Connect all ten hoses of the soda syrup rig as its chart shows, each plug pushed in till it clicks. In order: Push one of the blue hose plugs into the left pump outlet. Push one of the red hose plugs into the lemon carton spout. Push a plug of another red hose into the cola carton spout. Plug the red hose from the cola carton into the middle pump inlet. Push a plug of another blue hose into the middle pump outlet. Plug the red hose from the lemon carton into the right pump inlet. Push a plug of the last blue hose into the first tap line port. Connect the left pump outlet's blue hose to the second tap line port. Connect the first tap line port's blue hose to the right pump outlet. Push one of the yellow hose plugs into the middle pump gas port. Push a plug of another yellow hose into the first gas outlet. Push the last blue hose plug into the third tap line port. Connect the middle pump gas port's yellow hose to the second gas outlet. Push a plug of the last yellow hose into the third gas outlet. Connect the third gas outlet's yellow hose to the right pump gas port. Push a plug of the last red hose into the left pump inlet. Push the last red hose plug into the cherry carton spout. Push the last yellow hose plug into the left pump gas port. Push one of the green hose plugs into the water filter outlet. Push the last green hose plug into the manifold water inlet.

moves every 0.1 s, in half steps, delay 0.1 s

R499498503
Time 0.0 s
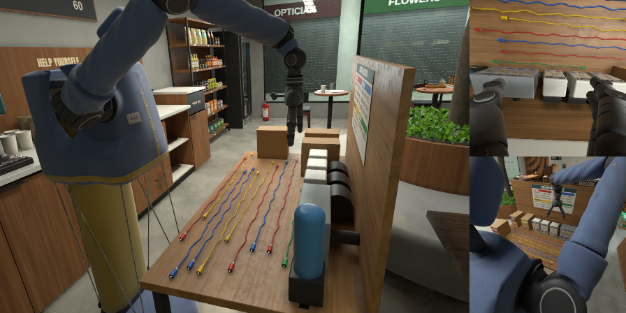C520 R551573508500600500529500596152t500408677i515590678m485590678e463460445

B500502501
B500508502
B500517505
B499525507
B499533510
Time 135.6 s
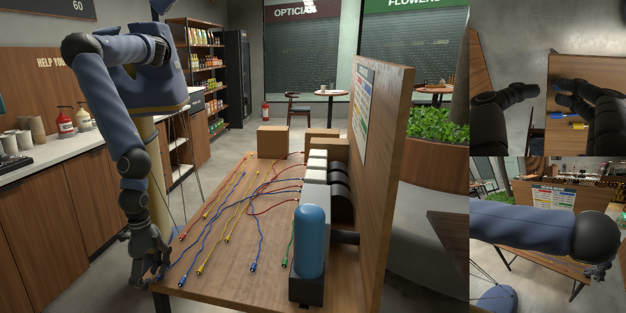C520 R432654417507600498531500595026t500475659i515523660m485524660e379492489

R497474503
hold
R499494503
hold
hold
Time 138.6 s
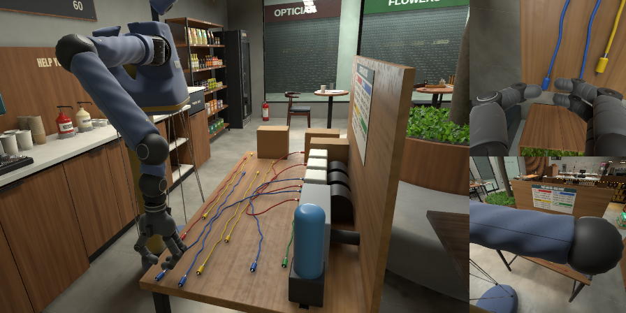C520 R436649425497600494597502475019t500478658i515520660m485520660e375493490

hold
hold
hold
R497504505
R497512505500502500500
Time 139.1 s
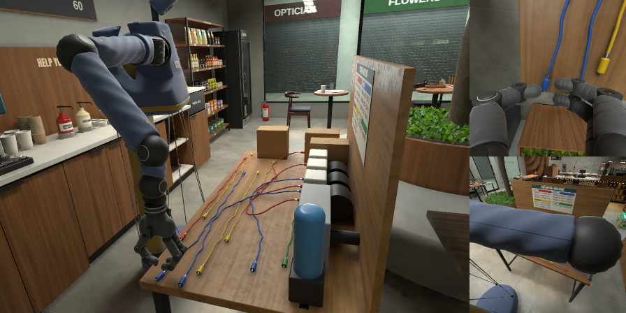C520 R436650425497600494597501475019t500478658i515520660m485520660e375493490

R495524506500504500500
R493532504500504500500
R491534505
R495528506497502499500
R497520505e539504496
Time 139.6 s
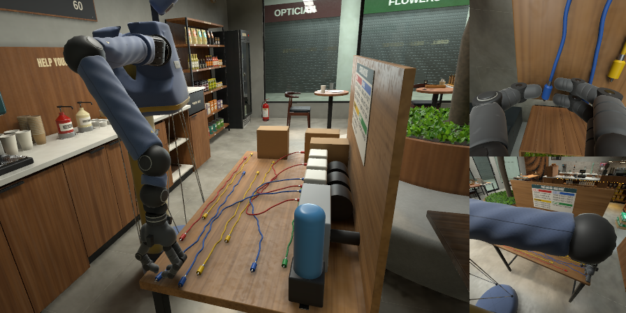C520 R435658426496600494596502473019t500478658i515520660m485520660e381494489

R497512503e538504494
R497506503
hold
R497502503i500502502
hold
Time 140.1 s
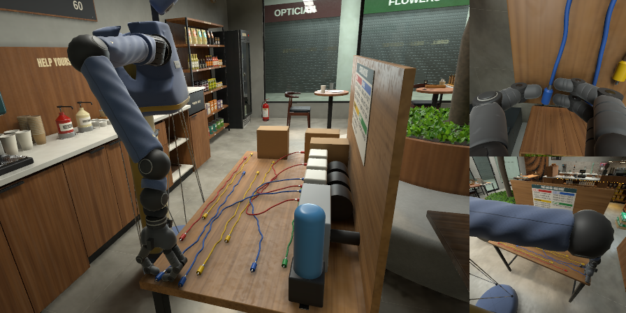C520 R435660426497600493596501472018t500479658i515519658m485520660e384494489

Rt500504501i500498502m500496500
Rt500505501i500497502m500495500
hold
Rt500503500i500497501m500495500
Rt500498500i500497501m500499500
Ri500497501m500501500
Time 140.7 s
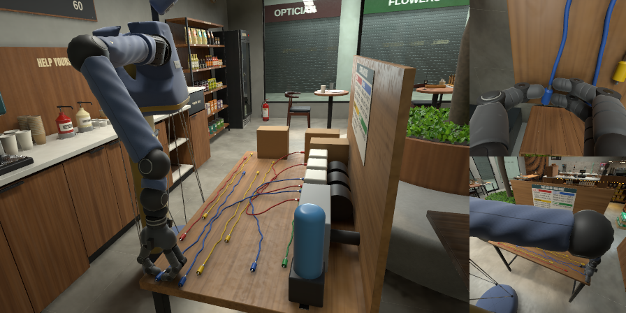C520 R435660426497600493596501472010t500483658i515517659m485515660e384494489

Ri500497502m500501500
Ri500497502
Ri500497502
Ri500497502
Ri500497502
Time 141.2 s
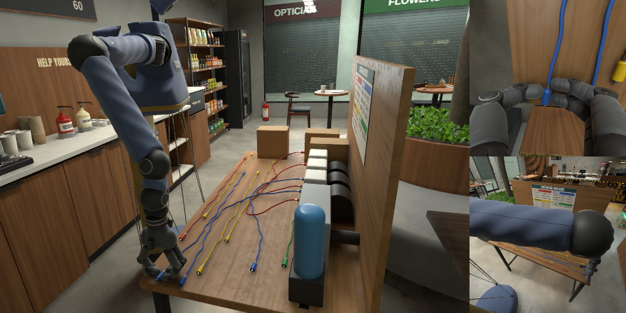C520 R436660426498600493596501472011t500481658i515514659m485516660e384494489

Ri500497502
Ri500496502
Ri500496501
Rt500502499i500500501m500498499
Rt500507498i500498499m500495498
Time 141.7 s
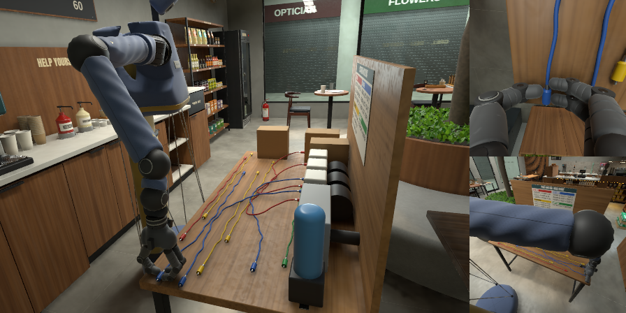C520 R436660426498600493596501472010t500481658i515511659m485516660e384494489

Rt500510495i500495497m500492496
Rt500511495i500493497m500491496
hold
R494496502
R495490504
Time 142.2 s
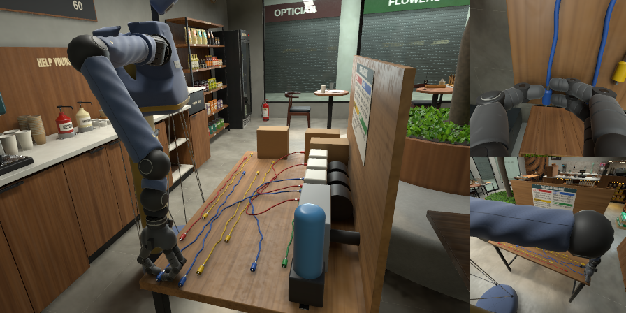C520 R435660426497600493596501472007t500484657i515512658m485515660e384494489

R497480503i500492497
R499470503
R499464503
R499464503
R499472503
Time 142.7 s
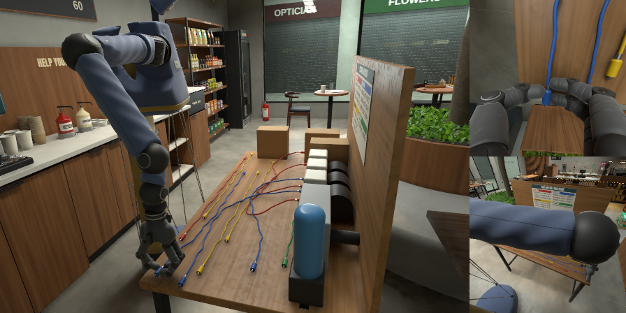C520 R435655426497600493596501473007t500484657i515512659m485515660e380492489

R499482504
R499490503
hold
hold
hold
R497488503t500514492i500487494m500486493
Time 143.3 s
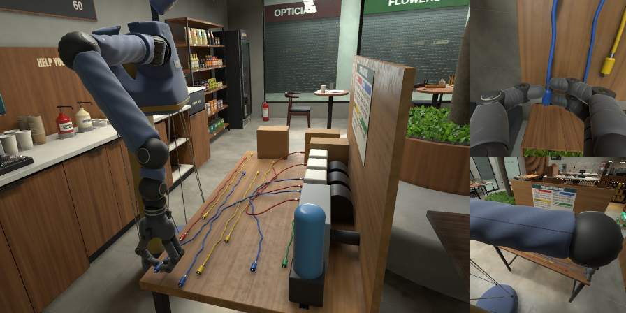C520 R435652426497600493596501473007t500484657i515512659m485515660e377491489

R497478503t500518489i500484491m500483490
R497462503t500518489
R502450506502498499500t500518489i500484490m500483490
R512448511502494499500
R522456518500488500500m500482490
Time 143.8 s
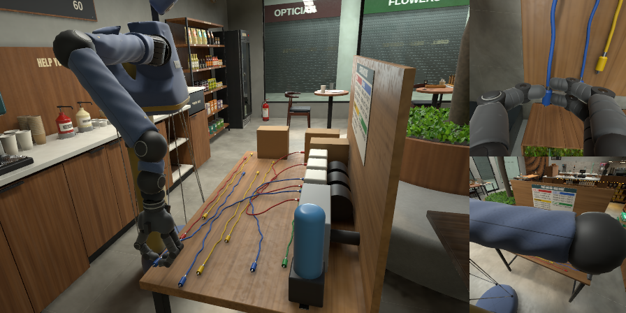C520 R435645426497600493596501473005t500485657i515511660m485515660e373490490

R543470531501480502500
R559480540501472502500t500516491i500485492m500484491
R577484551500464500500t500514492i500486493m500485492
R590484560500458500500t500512493i500488493m500487493
R601484569502452499500t500513493i500488493
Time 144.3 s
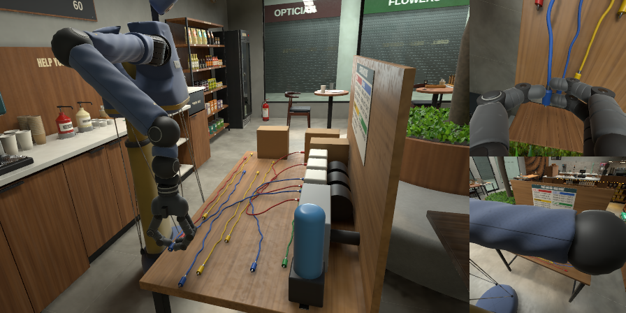C520 R448638434498600493600501493005t500485657i515511660m485515661e373488490

R607486574502448499500t500515492i500486492m500485492
R609490575502448499500t500516491i500484491m500483491
R607494574500448500500t500518489i500483490m500482489
R609496573500446500500
R609496573500448500500
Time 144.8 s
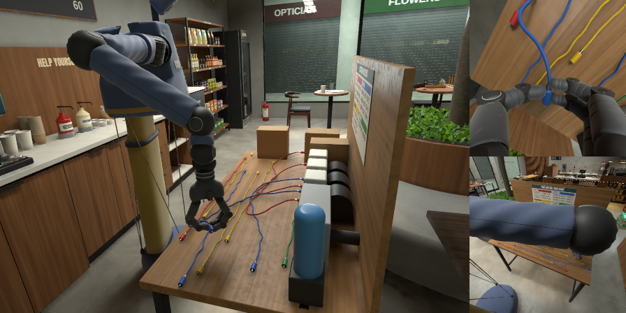C520 R475636453501600493592501538005t500485657i515511660m485515661e386491489

R611496574500448500500
R609498575500448500500
R609500573501448497500
R606504572501448497500
R603510568500450500500e594522513
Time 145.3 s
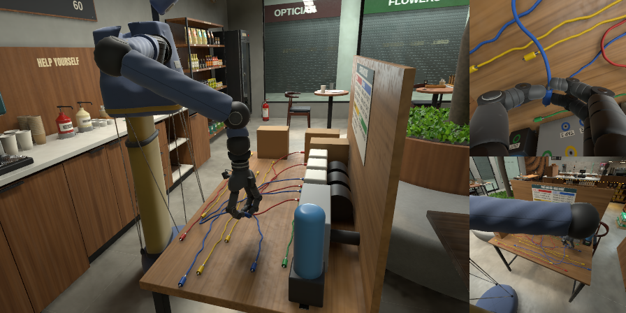C520 R504636472504600495564501577005t500486657i515511660m485515661e406497489

R599514568500452500500e602518517
R594514559499456498500e596518518
R580518548499466498500e586524519
R565530526499478498500
R560538511499486498500
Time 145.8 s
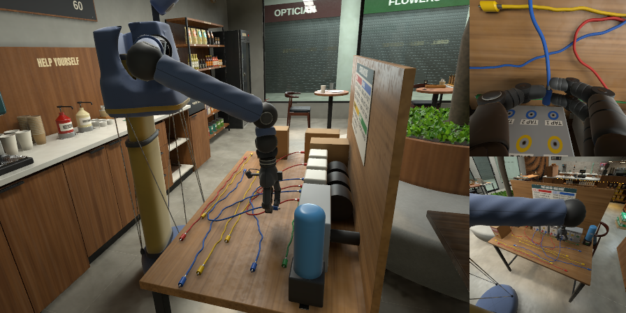C520 R529641487506600497530501596005t500486657i515511660m485515661e428502493

R547540496t500516490i500484491m500483490
R537536493t500518489i500483490m500482489
R525524494
R514514498
R504502499t500517490i500484490m500483490
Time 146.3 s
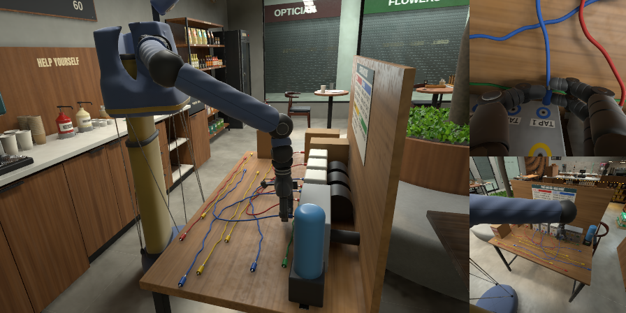C520 R541651487506600498523500597005t500486657i515511660m485515661e442508498

Rt500514492i500487492m500485492
R499496503t500513493i500487493m500486492
hold
hold
hold
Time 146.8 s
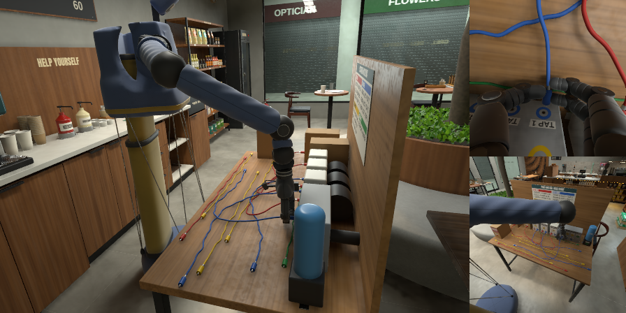C520 R542652487507600498524501597005t500485657i515511661m485515661e443509499

R500496500
R504496499500498500500
R510496497499498503500
R515496495
R515496495
R511496495
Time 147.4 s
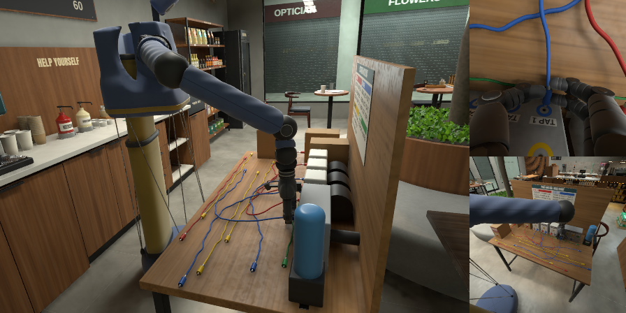C520 R544652486506600497522501597005t500485657i515511661m485515661e446510500

R510494499
R512494498
R518494497t500514492i500486492m500485492
R522496495t500516491i500485491m500484491
R522496495t500518490i500483490m500482490
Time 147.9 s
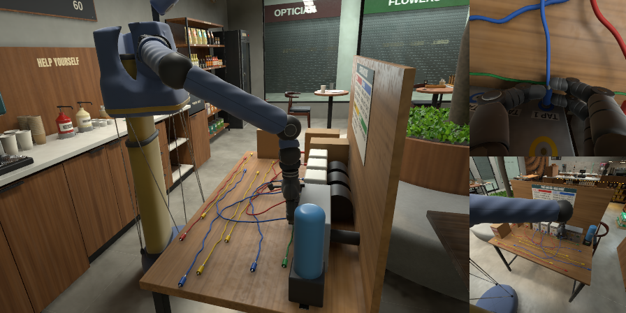C520 R547652485505600497523501597005t500485657i515511661m485515661e449510502

R522496495t500518489i500482489m500481489
R516496497t500518489
hold
R516496497500500500500
hold
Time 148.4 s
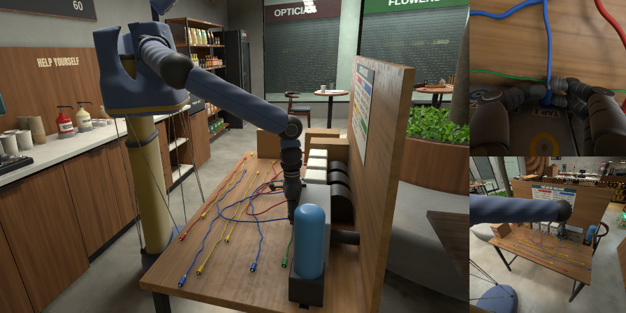C520 R548652484506600497522502597005t500486657i515512661m485515661e450511502

hold
R512496498t500516490i500485490m500483490
R508496500t500506496i500495495m500493495
R503496501t500494501i500507498m500504498
R501496504t500489503i500511500m500508500
R499496504t500488503i500512500m500509500
Ri500508501m500508501
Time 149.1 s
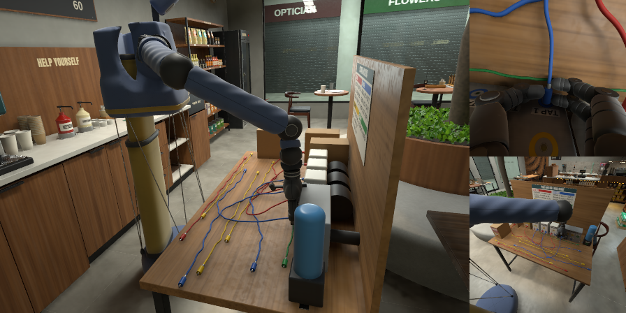C520 R549652485507600497522501597014t500481658i515517659m485518659e449511502

Rt500498500i500503500m500506500
hold
Ri500499500m500499500
hold
R496494501t500504500i500496500m500496500
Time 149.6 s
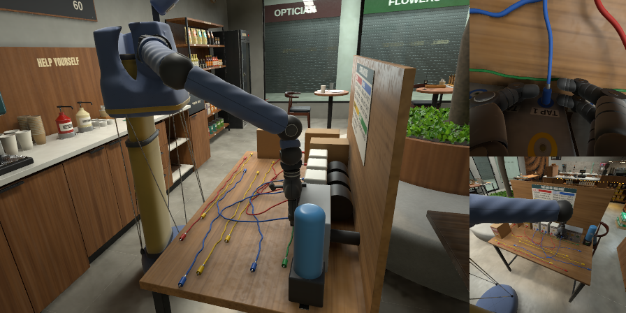C520 R549652485507600497522501597028t500474659i515524660m485526660e449511502

R496490501t500501500i500500501m500499500
R494482502t500505497i500496498m500497498
R487468506t500502500i500498500m500497500e497486497
R478456509t500504498i500495498m500496499
R462448514t500509496i500491497m500491497
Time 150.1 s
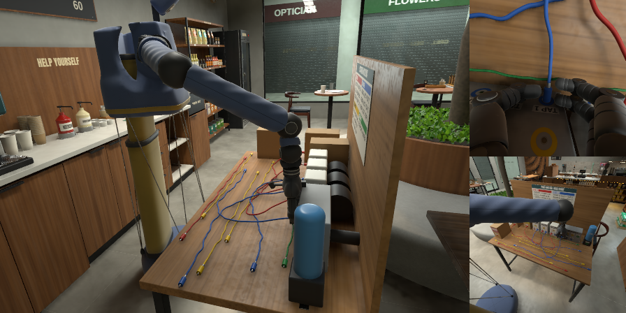C520 R547649485506600497523502597020t500479657i515521659m485522659e447509501

R448450516t500501500i500499500m500499500
R446456508500506500500t500497502i500503502m500501502
R451466498500512500500
R461478483501520502500m500502501
R468486470503528501500
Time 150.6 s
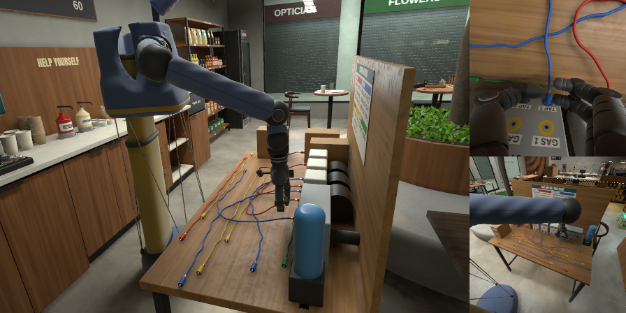C520 R536638486507600496526502596017t500480658i515519660m485519660e433503495

R470492457503536501500
R469494447500542500500
R466494439498548501500
R463494434498552501500
R460494433500554500500
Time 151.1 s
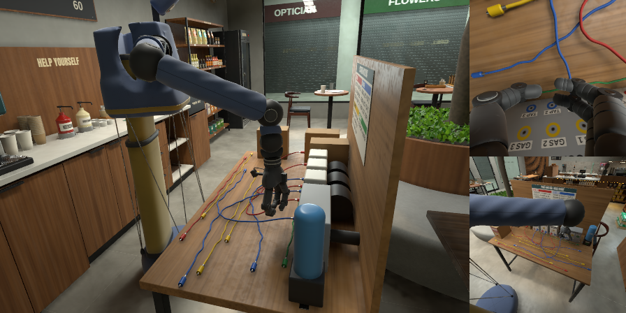C520 R528637474504600495557502582019t500479658i515520660m485520660e427502493

R462496430500554500500e498502501
R462500430498554501500e505502503
R464502432498554501500
R462504432498554501500
R462506432497554499500
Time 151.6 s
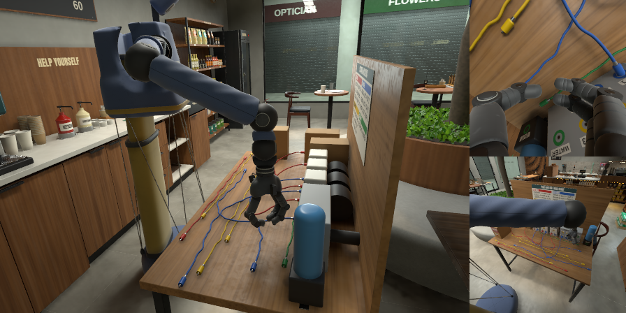C520 R519637455501600494589502545019t500479658i515520660m485520660e425502493

R463506434497550499500
R464506440498546501500
R469504447498542501500
R474504458498536501500
R479508467498526501500
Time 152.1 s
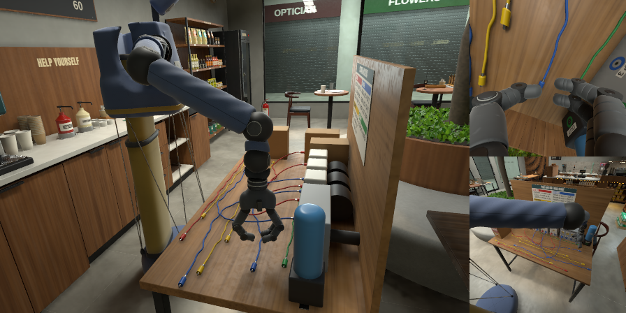C520 R510640438498600493600502503019t500479658i515520660m485520660e426505493

R484518476498520501500
R490528488499512498500
R495536497
R496530499
R497520503498500501500
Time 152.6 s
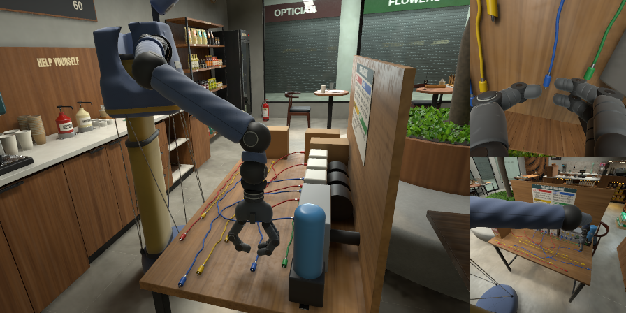C520 R507646432498600494599502487019t500479658i515520660m485520660e429509494

hold
R499498504
hold
hold
R497504503
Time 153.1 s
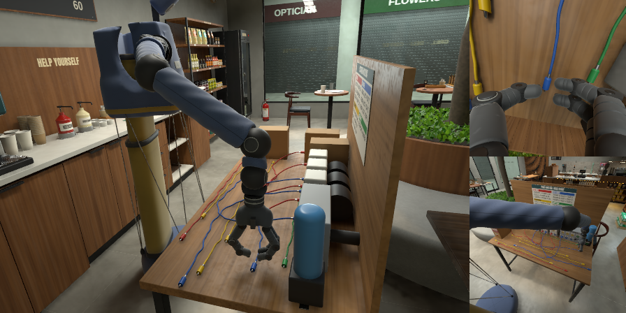C520 R507649432497600493599502487019t500479658i515520660m485520660e430510495

R497512505
R496524508e529520512
R494532506
R497532505499500498500
R497528505
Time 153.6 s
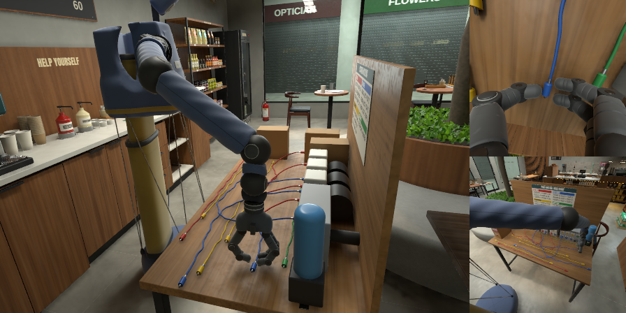C520 R507656432497600493599502487019t500479658i515520660m485520660e433512496

R499520503
R497514503
hold
hold
hold
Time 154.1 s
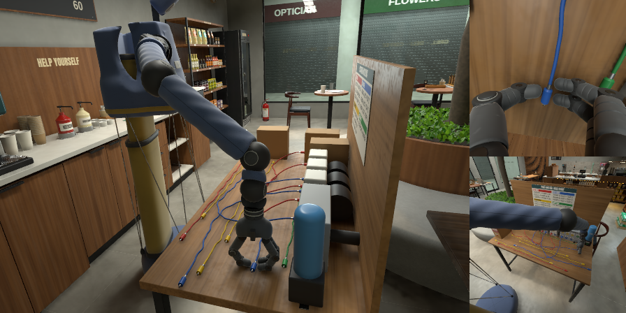C520 R507660433498600493599501487019t500479658i515520659m485520660e434515497

Rt500505500i500498502m500496500
Rt500506500i500497501m500495500
hold
Rt500504500i500497501m500495500
Rt500498501i500497502m500501500
Rm500501500
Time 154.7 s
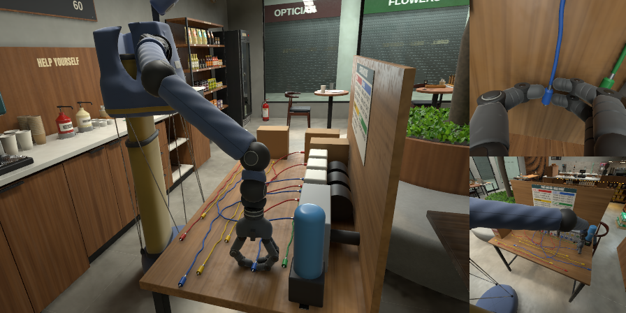C520 R507660433498600494599501487011t500484658i515517659m485516660e434516497

Ri500496501
Ri500496501
Rt500499500
Ri500496501
hold
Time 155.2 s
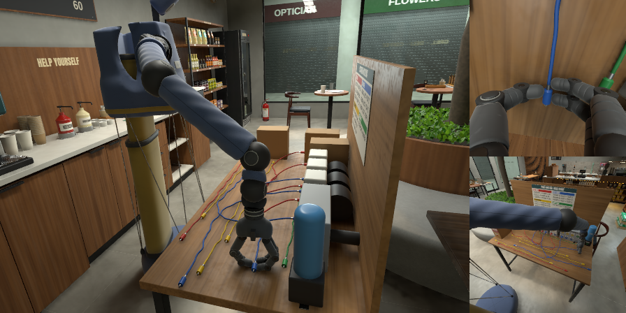C520 R508660433498600494599501487011t500482658i515514659m485517660e434516497

Ri500496501
Rt500502499i500500501m500498499
Rt500507497i500497499m500494497
Rt500511495i500494497m500491496
Rm500491496
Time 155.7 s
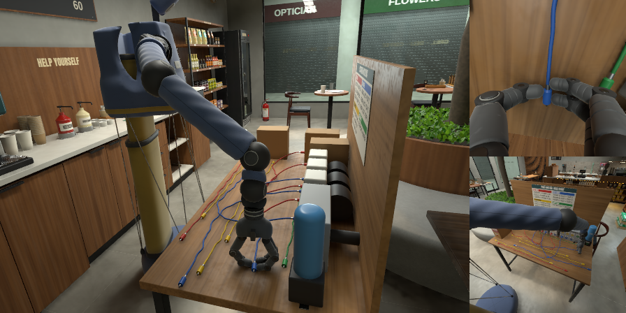C520 R507660433498600494599501487009t500482658i515512659m485516660e434516497

Rt500510495
R494496502i500493498
R494490502
R494480502m500491496
R497468503
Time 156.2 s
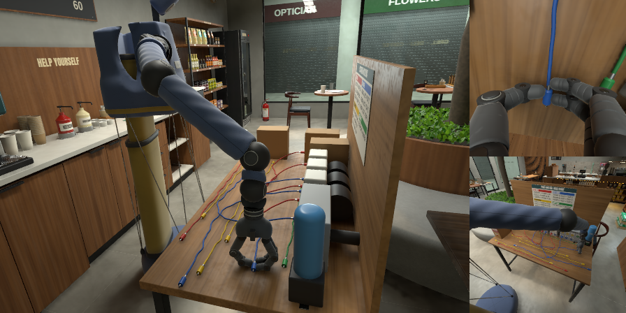C520 R507660433498600493599501487007t500485657i515512659m485516660e434515497

R497462503
R497464505
R499472503
R499480503
hold
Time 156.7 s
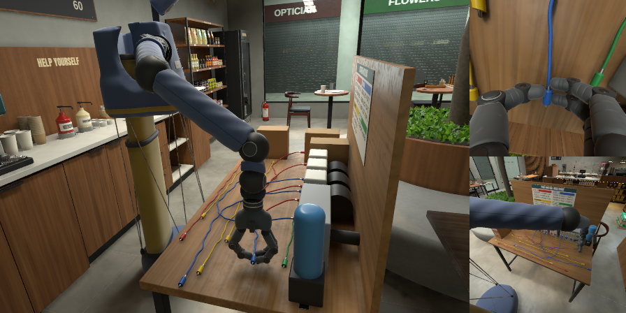C520 R507652433498600493599501487007t500485657i515513660m485516660e430511495

hold
hold
R497488503
R497478503
R497462503
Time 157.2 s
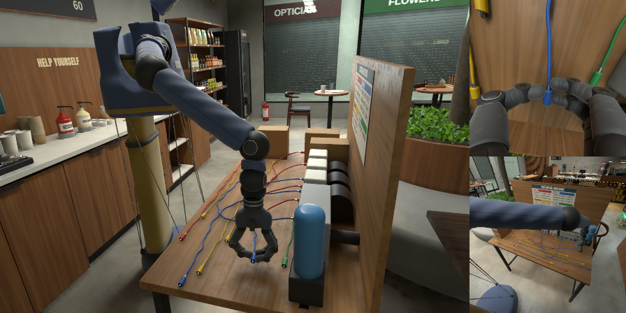C520 R507651433498600493599501487007t500485657i515513660m485516660e430511495

R499452504502498499500
R501450510502492499500
R503458516499486498500
R508470525499478496500
R511480530501472496500
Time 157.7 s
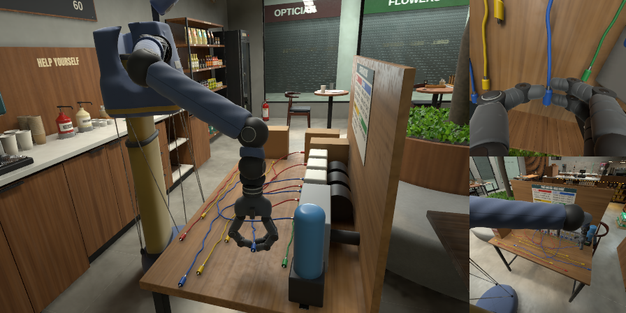C520 R508641434499600493600500492007t500485657i515513660m485516660e425506493

R514486538502462493500
R518488545501456491500
R520486550501450491500
R524486555503446491500
R524490555503444491500
